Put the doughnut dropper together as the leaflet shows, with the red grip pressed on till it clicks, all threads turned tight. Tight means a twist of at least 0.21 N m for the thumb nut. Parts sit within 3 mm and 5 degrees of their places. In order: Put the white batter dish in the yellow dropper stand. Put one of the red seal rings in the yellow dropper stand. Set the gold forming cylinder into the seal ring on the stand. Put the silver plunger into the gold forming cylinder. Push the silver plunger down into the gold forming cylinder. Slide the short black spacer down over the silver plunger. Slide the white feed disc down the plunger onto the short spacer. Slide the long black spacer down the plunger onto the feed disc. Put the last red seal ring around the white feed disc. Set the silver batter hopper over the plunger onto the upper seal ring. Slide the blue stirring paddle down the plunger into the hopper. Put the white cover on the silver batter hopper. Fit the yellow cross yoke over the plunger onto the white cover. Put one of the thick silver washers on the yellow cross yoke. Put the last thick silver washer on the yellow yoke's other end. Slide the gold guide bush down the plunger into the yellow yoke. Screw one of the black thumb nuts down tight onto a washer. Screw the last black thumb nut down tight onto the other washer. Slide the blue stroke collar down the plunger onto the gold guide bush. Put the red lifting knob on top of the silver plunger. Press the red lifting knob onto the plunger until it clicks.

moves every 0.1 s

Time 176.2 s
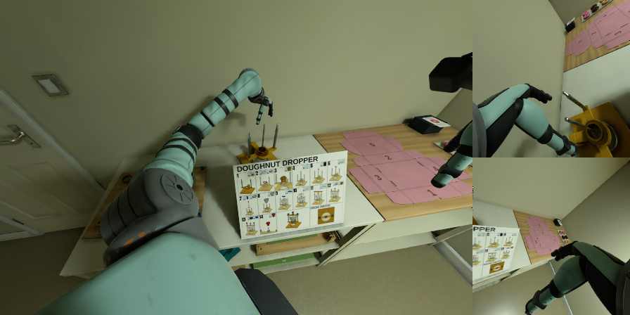C544 R576543289500600500578500562081t513490603i518589604m503590605e591491207 L528590407500600500432500427081t513510603i517415605m503410605e458573349 E552541

L476504492500499500500t500488501i500505500m500508500
L464507489500493500500t500483502i500510500m500513501e465506490
L456510487500486500500t500486500m500513500e459506486
L452513485500484500500t500488500m500512500e456504483
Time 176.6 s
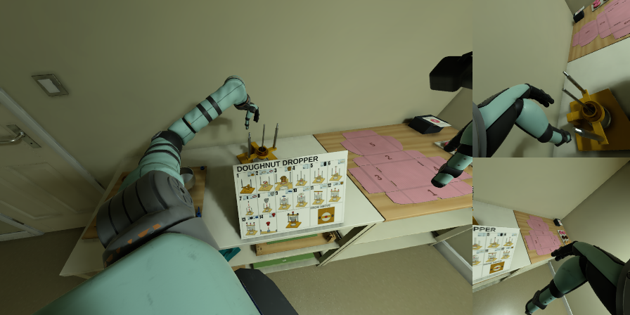C544 R576543289500600500578500562081t513490603i518589604m503590605e591491206 L511594402500600501443501418056t513493605i517425606m503424605e443575344 E552541

L450514484499484500500t500489500i500505499m500512500e455502479
L449515485499485500500t500489500i500510499m500512500e458503476
L449515485500485501500t500495500i500511500m500512500e463506474
L449515485500485501500t500497500i500511500m500505500e466509472
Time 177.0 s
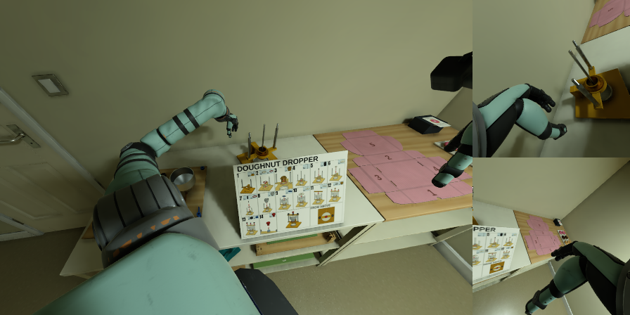C544 R577543289500600500578500562081t513490603i518589604m503590605e591491207 L489602396500600501463501407034t513483605i517435605m503438605e424577333 E552541

L449515485499485501500t500498500i500505500m500504500e469511470
L448515485499485501500t500501500i500501500m500501500
L448515486500485501500t500496499i500502499m500503499
L448516485500485500500t500499500i500502500m500501500
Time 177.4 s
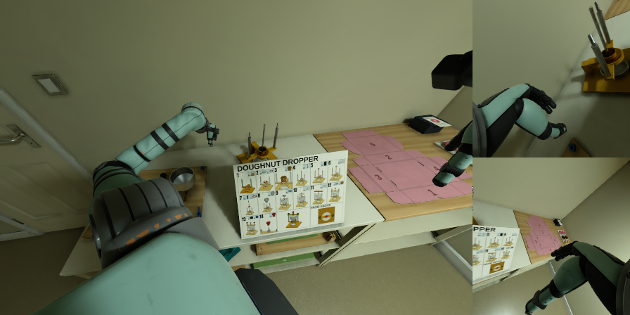C544 R577543289500600500578500562081t513490603i518589604m503590605e591491207 L467609390500600500484500401029t513482604i517439605m504441605e412582319 E552541

L448516485500485500500t500497500m500501500
L449516485500485501500t500494499i500504500m500502500
L449517485499484501500t500500501i501500500m500499500
L449518486499484501500t500501500m500499500
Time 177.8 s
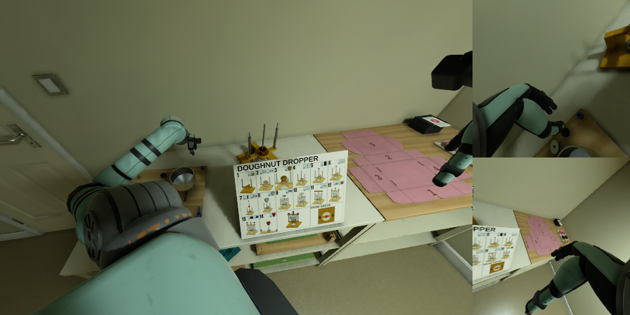C544 R577543289500600500578500562081t513490603i518589604m503590605e591491207 L444616383500600500508500400025t513479604i518442605m504441605e404587303 E552541

L449518486500483501500i500498500e493512466
L449518485500483500500e496513467
L450519486500483500500t500501500e497510471
L450519486500483501500
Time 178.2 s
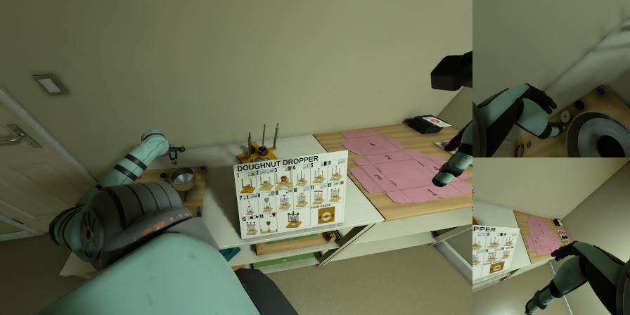C544 R577543289500600500578500562081t513490603i518589604m503590605e591491207 L419626377501600500536500407028t513481604i518440605m504440605e401592285 E552541

L451519486500483501500
L451519486500483501500
L450519486500483501500
L451518486500483501500
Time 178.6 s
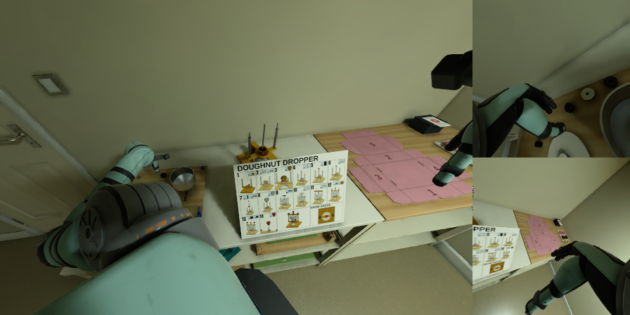C544 R577543289500600500578500562081t513490603i518589604m503590605e591491207 L400634371500600500556499417028t513481604i517440605m504440605e401594279 E552541

L451518486500483501500
L451519486501483500500
L452519487501483500500
L457517488500483501500
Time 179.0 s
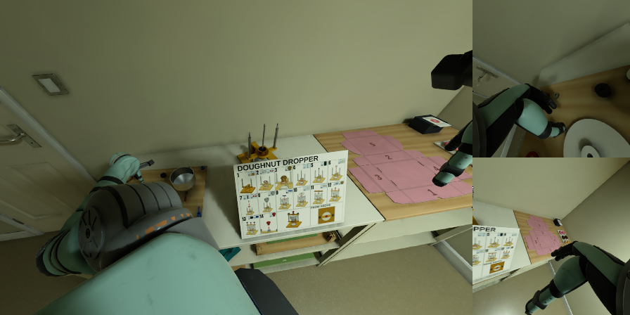C544 R577543289500600500578500562081t513490603i518589604m503590605e591491207 L378643365501600500575500434028t513481604i517440605m504440605e403596275 E552541

L464514490500484501500
L474510493500489501500
L482507495500495501500
L489504497
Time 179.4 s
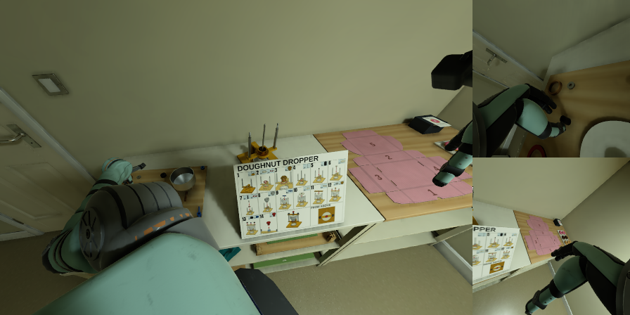C544 R577543289500600500578500562081t513490603i518589604m503590605e591491207 L367648362500600500584500445028t513481604i517440605m504440605e404597277 E552541

L495503498
hold
L500499499
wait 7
L501499500
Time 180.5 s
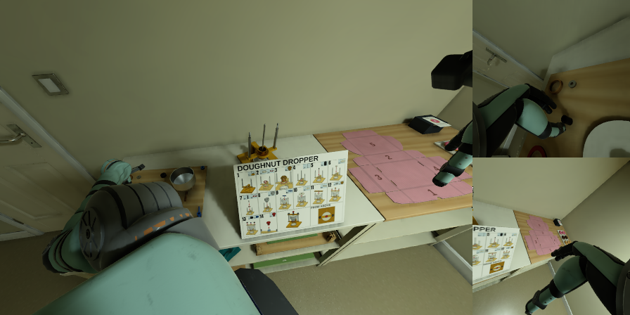C544 R577543289500600500578500562081t513490603i518589604m503590605e591491207 L366649362500600500584500445028t513481604i517440605m504440605e404597277 E552541

L502499500
L501498500
hold
hold
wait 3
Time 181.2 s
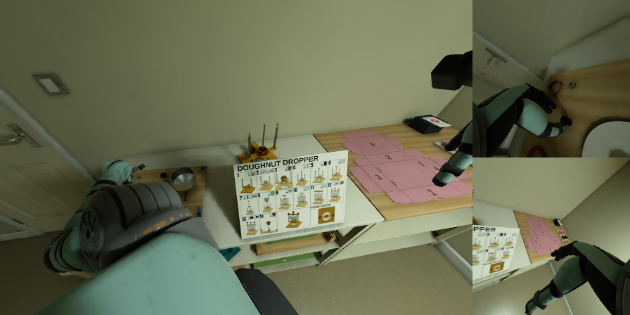C544 R577543289500600500578500562081t513490603i518589604m503590605e591491207 L366649363500600500584500445028t513481604i517440605m504440605e404597277 E552541

L501507499
L501514499
L501513499
L500510499
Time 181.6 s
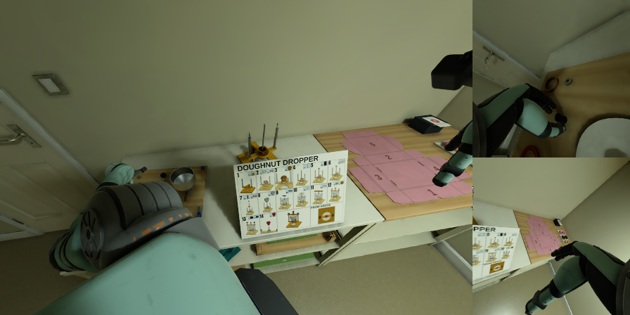C544 R577543289500600500578500562081t513490603i518589604m503590605e591491207 L367654363500600500584500445028t513481604i517440605m504440605e405599278 E552541

L500506499
L501503499
L501501499
hold
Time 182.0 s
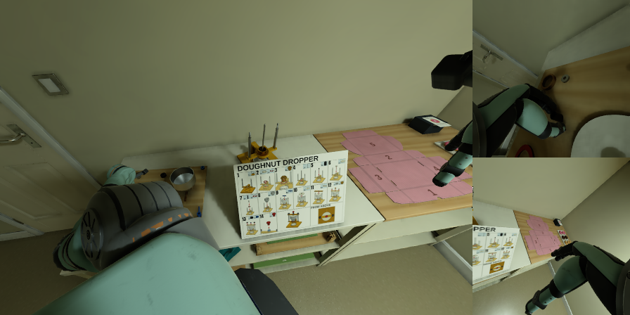C544 R577543289500600500578500562081t513490603i518589604m503590605e591491207 L367657362500600500584500445028t513481604i517440605m504440605e406599278 E552541

hold
Lt500497500i500502500m500503500
Lt500495500i500504500m500505500
Li500504500
Lt500496500i500504500m500505500
Lt500496500i500504500m500505500
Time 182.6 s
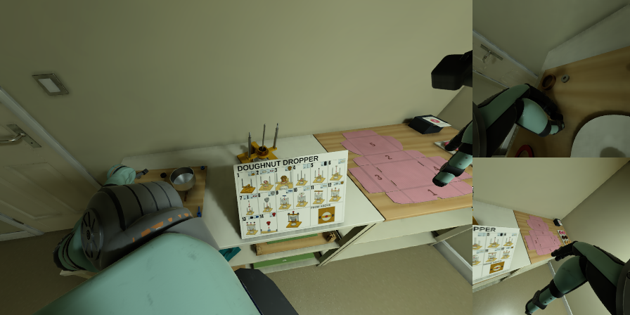C544 R577543289500600500578500562081t513490603i518589604m503590605e591491207 L367657362500600500584500445019t513476604i517444605m504445605e406599278 E552541

Lt500496500i500504500m500505500
Lt500496500i500505500m500505500
Lt500496500i500505500m500504500
Lt500498500i500505500m500501500
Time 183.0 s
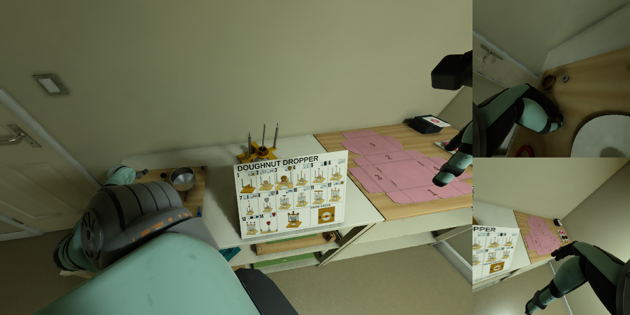C544 R577543289500600500578500562081t513490603i518589604m503590605e591491207 L367657362500600500584500445010t513473605i517449605m504450606e406599278 E552541

Lt500496499i500501499m500501499
Lt501492497i500503498m500502498
Lt501493498i500502499m500502499
Lt500494498i500503499m500503499
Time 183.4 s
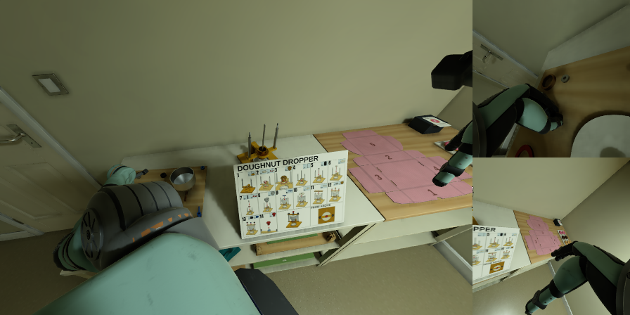C544 R577543289500600500578500562081t513490603i518589604m503590605e591491207 L367657362500600500584500445008t513471604i518450605m503450605e406599278 E552541

Lt500495499
hold
hold
L501485500500505500500
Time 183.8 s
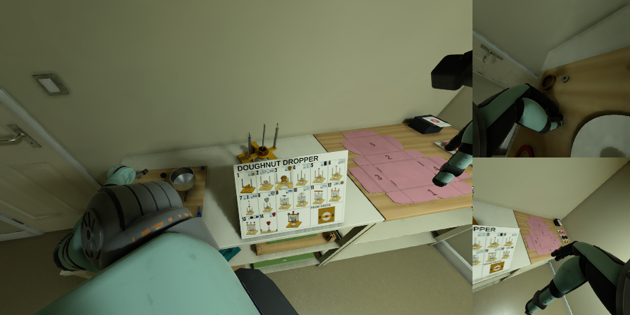C544 R577543289500600500578500562081t513490603i518589604m503590605e591491207 L367657362500600500584500445008t513471604i518450605m503451605e406599278 E552541

L503472501500510500500
L511465503500513500500
L520462505500514500500t500494498i500503499
L531464507500511499500t500493498i500504499m500503499
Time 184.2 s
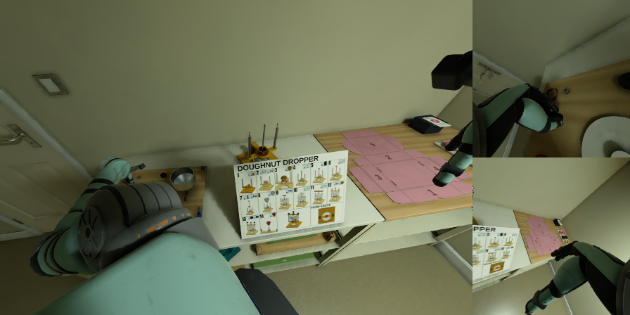C544 R577543289500600500578500562081t513490603i518589604m503590605e591491207 L371643364499600500572501431008t513471604i518450605m503451605e401593275 E552541

L540469509500507499500t500492498m500504499
L546474511500505500500
L549478512500504500500i499504499e500498512
L549480512500504499500
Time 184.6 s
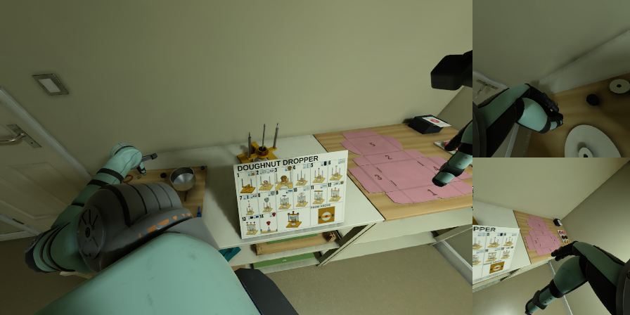C544 R577543289500600500578500562081t513490603i518589604m503590605e591491207 L390632369499600500566501425007t513471604i518450605m503451606e400591277 E552541

L549481511500504499500
L549481511500504499500
L548480511500504500500
L549480511500504500500
